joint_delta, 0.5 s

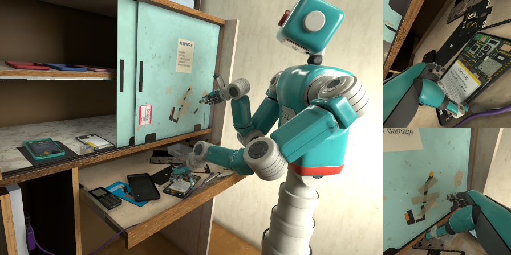R joints 23 3 -14 145 -59 -112 92, 321 -227 277, 83 -23 -52, -26 -97 1, 63, tips 10 -8 81, 14 69 82, 3 70 83, -8 70 80, -19 69 68. L joints 49 7 -73 68 22 -48 41, 385 -53 12, -2 -4 -100, -89 46 0, 45, tips 10 6 79, 10 -68 79, 4 -29 45, -7 -26 41, -15 -27 37. Torso joints 308. Camera 427 653 411, -8 -96 -27, -99 6 9

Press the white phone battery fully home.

L483543510597437496533501t500501500i500500500m500500502r500499503l501500502
